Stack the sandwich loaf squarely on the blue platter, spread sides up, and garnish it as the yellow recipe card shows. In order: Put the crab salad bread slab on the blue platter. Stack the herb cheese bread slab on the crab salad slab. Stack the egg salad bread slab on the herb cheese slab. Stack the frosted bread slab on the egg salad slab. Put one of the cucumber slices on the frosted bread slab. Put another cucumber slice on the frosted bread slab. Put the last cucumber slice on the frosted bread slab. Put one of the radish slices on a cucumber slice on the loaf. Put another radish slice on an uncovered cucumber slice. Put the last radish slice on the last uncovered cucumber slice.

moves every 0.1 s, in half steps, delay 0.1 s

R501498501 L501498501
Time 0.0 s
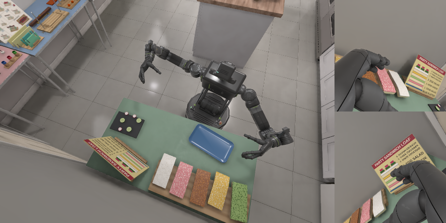C566 R471706405552518416415495447096t515488623i521606624m504606625r487607622l472604602e485758508 L606723300407521528532518593096t515512623i521394624m504394625r487393622l472396602e682790334

R503494503 L503494503
R504486504e501490501 L504486504e503488503
R505476506499500501500e504476507 L504476504499500501500e505476509
R505466506e505468509 L505466506e506466513
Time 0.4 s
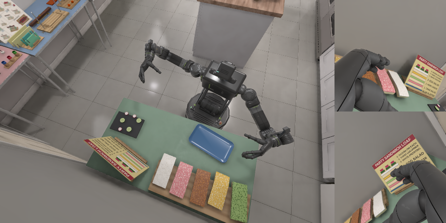C566 R471703405552518416416495447096t515488623i521606624m504606625r487607622l472604602e485756508 L606721301406521528532518593096t515512623i521394624m504394625r487393622l472396602e682787335

R505460506499500501500e503462503 L504462504e505460514
R503458503e499462499 L501458501e504454513
R501452501e494466487 L501450501e502448511
R501446501e489470475 L501446501499500501500e501446510
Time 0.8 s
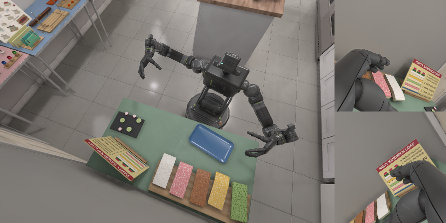C566 R472694406552517416416494447096t515488623i521606624m504606625r487607622l472604602e485748507 L606711302406521528532519593096t515512623i521394624m504394625r487393622l472396602e683777337

R501452501e494468484 L501454501e501452513
R501456501e500462494 L503458500e501452513
R501456501e501460499 L504456502e501452513
R503456500e501460499 L501456501e501452513
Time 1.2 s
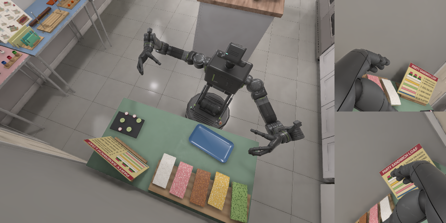C566 R472683406552517416416494447096t515488623i521606624m504606625r487607622l472604602e484740505 L607701302406521528532519593096t515512623i521394624m504394625r487393622l472396602e683766340

R503458500e503460500 L500458500e501452513
R500456500e501458499 L500456500e499452511
R500454500e502458496 L501454501e501450510
R503458500e501460499 L503460500e501456510
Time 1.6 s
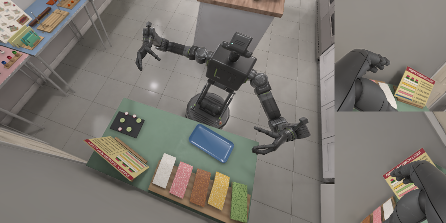C566 R472673406552517416416494447096t515488623i521606624m504606625r487607622l472604602e484731504 L606691302406521529532519593096t515512623i521394624m504394625r487393622l472396602e683755342

R503460500e503460500 L503460500e500456508
R501460501e503462500 L501462501e500458508
R500462500e503464497 L501462501e500458508
R500462500e503462500 L501462499501500499500e500458508
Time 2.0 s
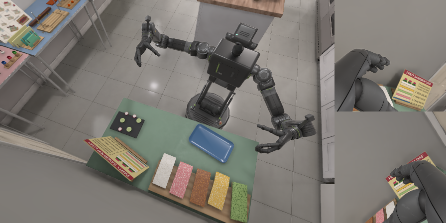C566 R472666406552517416416494447096t515488623i521606624m504606625r487607622l472604602e485723504 L606683301406521528532519593096t515512623i521394624m504394625r487393622l472396602e683746344

R500460500e503460500 L501462499e498456507
R503458500e502462496 L501458501e498456507
R503460500e503460497 L500460500e500458508
R501458499e503458500 L501460499e500456508
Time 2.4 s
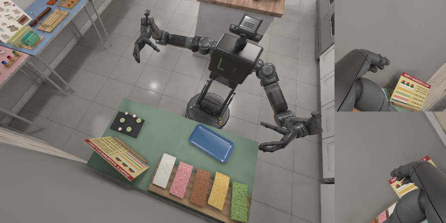C566 R472658406552517416416494447096t515488623i521606624m504606625r487607622l472604602e486715503 L606675301407521529533519593096t515512623i521394624m504394625r487393622l472396602e683736346

R501454499e502456496 L501456499e498454507
R501456499e503456497 L500456500e498454504
R500458500e501458499 L500460500e498458504
R500460500e501460499 L500462500e498460504
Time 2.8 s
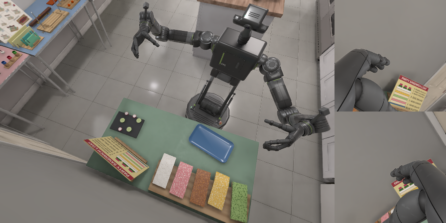C566 R471649405552517416416494447096t515488623i521606624m504606625r487607622l472604602e486705503 L606666301407521529533518593096t515512623i521394624m504394625r487393622l472396602e682727347

R500462500e501462499 L501462499e500460506
R501460499501500499500e501460499 L501458499e498456504
R501456499e502456496 L503456500e498454504
R501452499e502456496 L500456500e499454501
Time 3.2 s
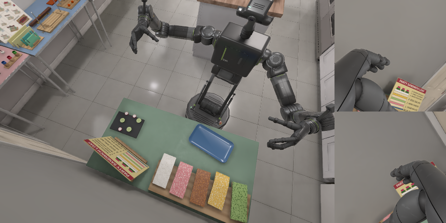C566 R471640405552518416416495447096t515488623i521606624m504606625r487607622l472604602e486696502 L606657301407521529533519593096t515512623i521394624m504394625r487393622l472396602e682717348

R500458500e500460497 L501460499e499458501
R500464500e501464501 L503464500501500499500e500464503
R501472501e502468509 L501472501e501470504
R503480503e502476509 L501480501e501480504
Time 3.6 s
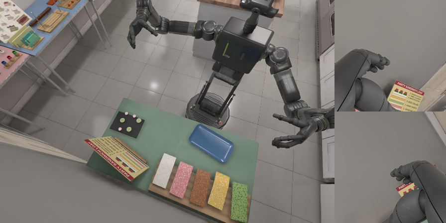C566 R471632405552518416416495447096t515488623i521606624m504606625r487607622l472604602e487688503 L606650300407522529533518593096t515512623i521394624m504394625r487393622l472396602e682709349

R501488501e500486500 L501490501
R503494500e499496496
hold
hold
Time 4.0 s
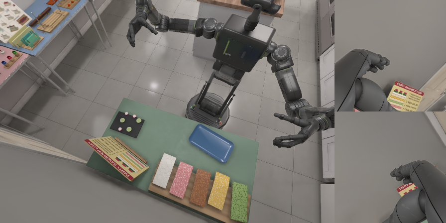C566 R471631404552518416416495447096t515488623i521606624m504606625r487607622l472604602e487687503 L606649300407522529533518593096t515512623i521394624m504394625r487393622l472396602e682708349

hold
hold
B503496501
B509490504
B516483507
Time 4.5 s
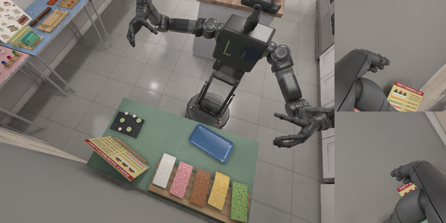C566 R471631404552518417416495446096t515488623i521606624m504606625r487607622l472604602e484687502 L606649300406521528532518593096t515512623i521394624m504394625r487393622l472396602e680708349

B522476509
B528469511
L490498498500500500500 B533464513
B538459515
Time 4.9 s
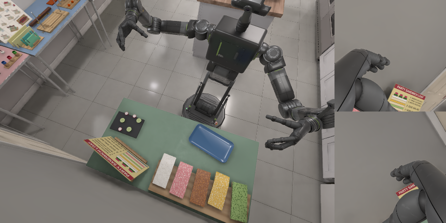C566 R454631396555518418418495444096t515488623i521606624m504606625r487607622l472604602e466687494 L593649297406521525529518594096t515512623i521394624m504394625r487393622l472396602e667708348

B541455516
B544452517
B546451518
B547450519
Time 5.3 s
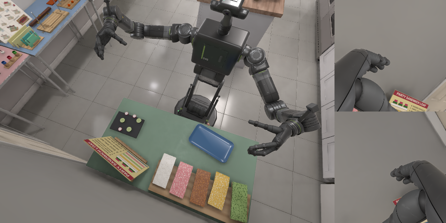C566 R427631380560518422421495439096t515488623i521606624m504606625r487607622l472604602e437687481 L571649289404521519523518596096t515512623i521394624m504394625r487393622l472396602e645708345

B547450519
B546450518
B544452517
B541455516
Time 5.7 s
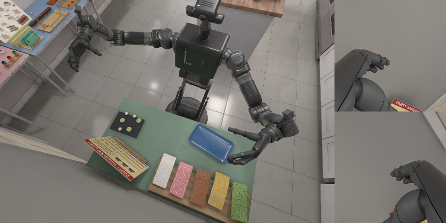C566 R405632366563518425424495435096t515488623i521606624m504606625r487607622l472604602e407687465 L553649282403521515519518597096t515512623i521394624m504394625r487393622l472396602e622708341

B537460515
B533465514
L511498503 B528469512
B523475509
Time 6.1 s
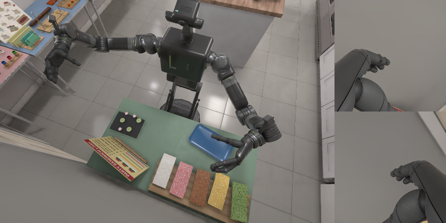C566 R388631353567518427427495432096t515488623i521606624m504606625r487607622l472604602e385687453 L539649275403521511515518597096t515512623i521394624m504394625r487393622l472396602e606708338

B516482506
B510490504
hold
hold
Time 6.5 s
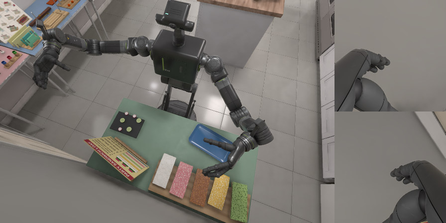C566 R381632349568517428428495431096t515488623i521606624m504606625r487607622l472604602e378687448 L534649273403522510514518597096t515512623i521394624m504394625r487393622l472396602e601708336

hold
hold
hold
hold
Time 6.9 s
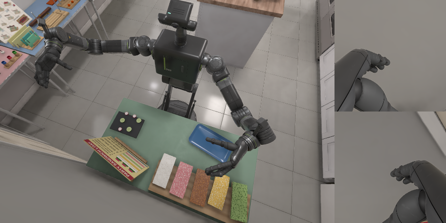C566 R383631349567518428428495431096t515488623i521606624m504606625r487607622l472604602e379687448 L536649273403521510513518597096t515512623i521394624m504394625r487393622l472396602e601708336

hold
R503498503
hold
hold
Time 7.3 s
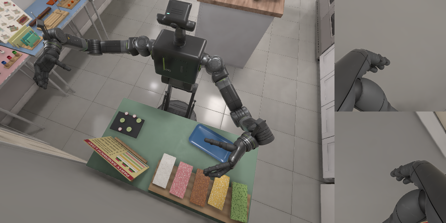C566 R382631349567518428428495431096t515488623i521606624m504606625r487607622l472604602e379687448 L535649273403521510514518597096t515512623i521394624m504394625r487393622l472396602e600708336

hold
Lr500503501
Li501500500m501500500r500525500l501510505
Li502500500m502500500r501555484l504540505
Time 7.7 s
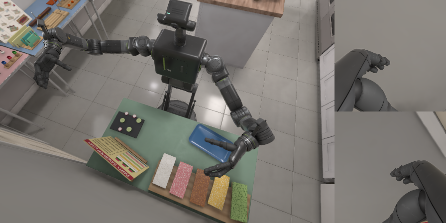C566 R382631349567518428428495431096t515488623i521606624m504606625r487607622l472604602e379687448 L535649273403521510513518597096t515512623i521394624m504394625r487401623l472398603e600708336

Li502500500r502558458l507562483
Lr502537446l506551456
Lr501512463l503523457
Lr501501485l500502474
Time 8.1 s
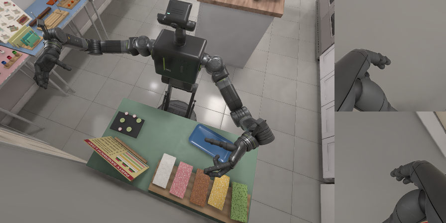C566 R383631349567518428428495431096t515488623i521606624m504606625r487607622l472604602e379687448 L535649273403521510513518597096t515512623i523394624m506394625r490460570l479462569e600708336

Ll500500494
Lr500500499l501500498
L500498500r500500499l501500498
L500498497497496500500
L499498493494494500500
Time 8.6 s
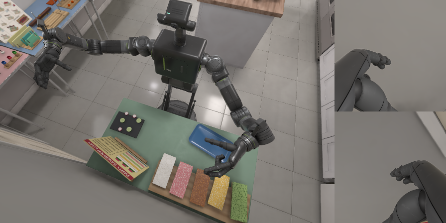C566 R383631349567518428428495431096t515488623i521606624m504606625r487607622l472604602e379687448 L535649273403521509513518597096t515512623i523394624m506394625r490460566l479462561e600708336

L495498488492492500500l500499499e504500502
L494498484489488499500e506500503
L492496483486486499500e506500503
L490496480480484499500e506500503
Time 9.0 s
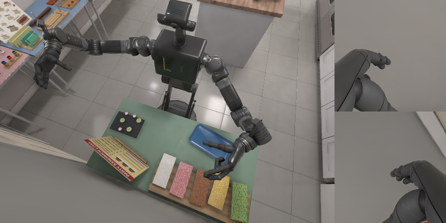C566 R383631349567518428428495431096t515488623i521606624m504606625r487607622l472604602e379687448 L533649269403522499505526596096t515512623i523394624m506394625r490460566l479461559e601708336

L489496475476480497500e506502503
L489494475472478496500e506500503
L486492478468478494500e506500503
L484490479461478492500e506500503
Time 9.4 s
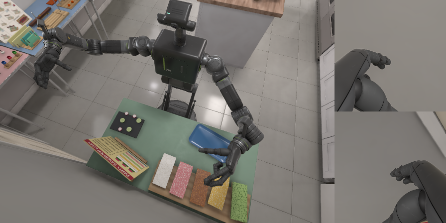C566 R382631349567518428428495431096t515488623i521606624m504606625r487607622l472604602e379687448 L531648263405524482493543590096t515512623i523394624m506394625r490460566l479461559e602708337

L481488482455476489500e504498502
L479486486448476485500e504498502
L476484495444478480500e503496500
L472486501443480479500e500494497
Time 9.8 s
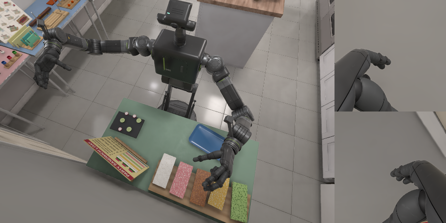C566 R382631349567518428428495431096t515488623i521606624m504606625r487607622l472604602e379687449 L526645258414522455486576563096t515512623i523394624m506394625r490460566l479461559e603707337

L466486510440482476500e499492496
L459490518438486470500e499490496
L452496527435490467500e495490494
L444504537435494464500e495490494
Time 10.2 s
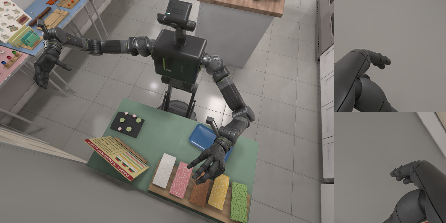C566 R382631349567518428428495431096t515488623i521606624m504606625r487607622l472604602e379687448 L518643260423516439498596527096t515512623i523394624m506394625r490460566l479461559e603705336

L435518545435498461500
L432530553436502458500e499488496
L429546559434508454500e499488496
L429566561436514450500e499488496
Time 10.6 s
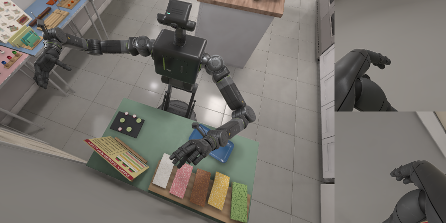C566 R382631349567518428428495431096t515488623i521606624m504606625r487607622l472604602e379687448 L503648269427507433528594479096t515512623i523394624m506394625r490460566l479461559e602703335

L432584562438516446500e499488496
L439602561441518443500e499488496
L450618556442520439500e500488497
L465632551445522436500e500488497
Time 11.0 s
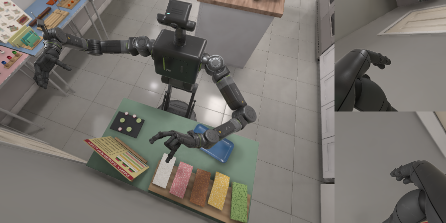C566 R382632349567518428428495431096t515488623i521606624m504606625r487607622l472604602e379687448 L488669283422509439555556438096t515512623i523394624m506394625r490460566l479461559e601701334

L481638541451524437500e500488497
L497642532455524435500e496488496
L514644522457522434500e496488496
L530642513459520434500e500488497
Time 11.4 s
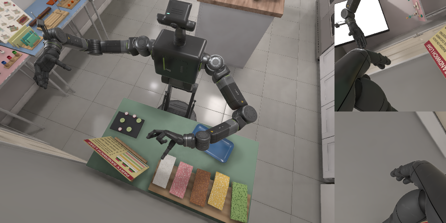C566 R382631349567518428428495431096t515488623i521606624m504606625r487607622l472604602e379687448 L484700291420526446556500417096t515512623i523394624m506394625r490460566l479461559e601699334

L544632504464520436500e500488497
L557620497466518436500e496488496
L564606491471514438500e496488496
L569594484473512441500e497492497
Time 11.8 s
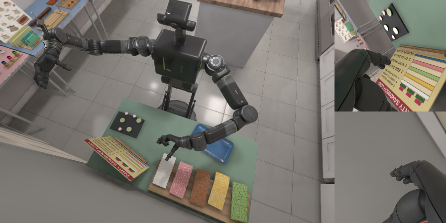C566 R382631349567518428428495431096t515488623i521606624m504606625r487607622l472604602e379687448 L495729291430548447533455417096t515512623i523394624m506394625r490460566l479461559e601697333

L570578482475510445500e493494495
L570566480477508448500e494496497
L568552479480506454500
L563540481481506458500
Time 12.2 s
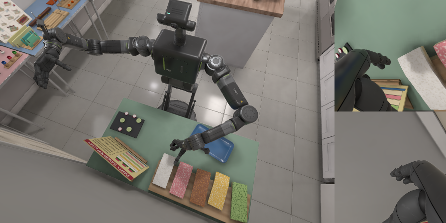C566 R382631349567518428428495431096t515488623i521606624m504606625r487607622l472604602e379687448 L510747287449563441504433426096t515512623i523394624m506394625r490460566l479461559e600696333

L558530480483504464500
L549522483485502468500
L542514487489502473500
L536508489491502478500
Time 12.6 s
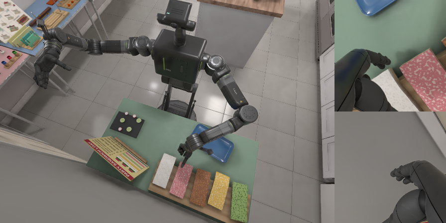C566 R382631349567518428428495431096t515488623i521606624m504606625r487607622l472604602e379687448 L523754282466567434481426435096t515512623i523394624m506394625r490460566l479461559e600694332

L527506491492500485500
L519504494493500490500
L511500498497500494500
hold
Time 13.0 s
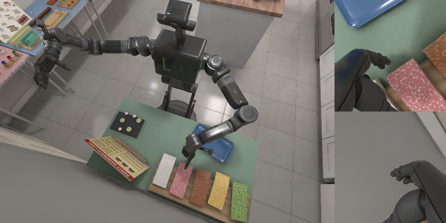C566 R382631349567518428428495431096t515488623i521606624m504606625r487607622l472604602e379687448 L527755280471567431475426438096t515512623i523394624m506394625r490460566l479461559e600694332

hold
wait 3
L503496503
hold
hold
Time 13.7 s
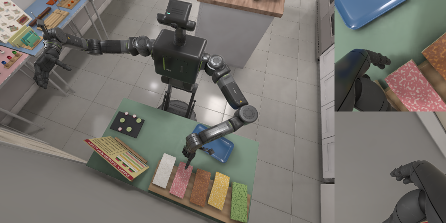C566 R382631349567518428428495431096t515488623i521606624m504606625r487607622l472604602e379687448 L528755280471567432474426438096t515512623i523394624m506394625r490460566l479461559e600694332

hold
L501516499t500496501i500507501m500504500
L501534499t500491501i500513501m500509500
L500552497499500499500t500489501i500514501m500512500
L499558496t500487500i501510500m500512500
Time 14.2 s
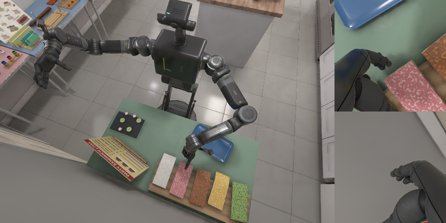C566 R382631349567518428428495431096t515488623i521606624m504606625r487607622l472604602e379687448 L527761280472567431474426438084t515504624i523407626m506402625r490460566l479461559e598697332

L500556497t500495500i501504500m500505500
L501546499t500495500i500502500m500505500
L501536499t500496500i500501500m500502500
L503528500t500489500i499504500m500505500r500500498l500500499
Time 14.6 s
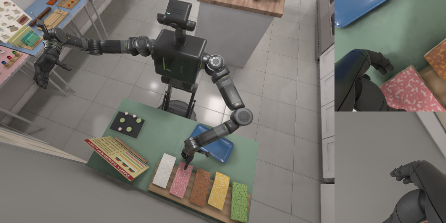C566 R382631349567518428428495431096t515488623i521606624m504606625r487607622l472604602e379687448 L527771279472567431474426438071t515497624i524412626m506410625r490460566l479461559e596702332

L503514500t500498500i500501500m500501500r500499500l500501500
Lt500502500i500499500m500501500r500500501l500500501
Lr500500501l500500501
hold
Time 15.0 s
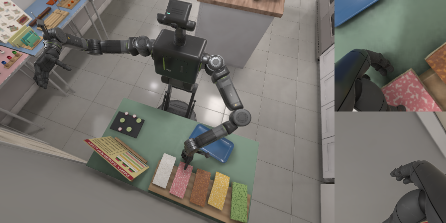C566 R382631349567518428428495431096t515488623i521606624m504606625r487607622l472604602e379687448 L527774279472567431474426438067t515494624i524412626m506412625r490460566l478461560e596702332

L501498501
L501502501
L501504501
L503506503
L501504501
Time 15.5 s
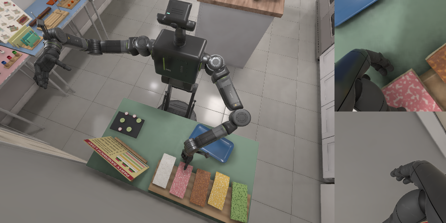C566 R382631349567518428428495431096t515488623i521606624m504606625r487607622l472604602e379687448 L527776279472567431474426438067t515494624i524412626m506412625r490460566l478461560e595703332

L503504500
L503504500
L503506500
L501498501m501500500
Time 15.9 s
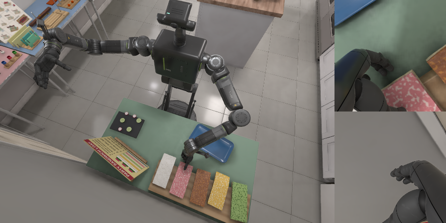C566 R382631349567518428428495431096t515488623i521606624m504606625r487607622l472604602e379687448 L527777279472567431474426438067t515494624i524413626m506413625r490460566l478461560e595703332

Lm501499500
hold
hold
hold
hold
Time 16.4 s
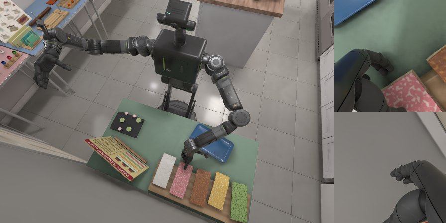C566 R382631349567518428428495431096t515488623i521606624m504606625r487607622l472604602e379687448 L527776279472567431474426438067t515495624i524412626m507412625r490460566l478461560e595703332

L502500493t500498500i500501500m500501500
L499500484499500501500t500495500i500504500m500505500
L495500480t500495500i500504500
L495500480t500495500i500504500m500505500
L495498483t500496500i500504500m500504500
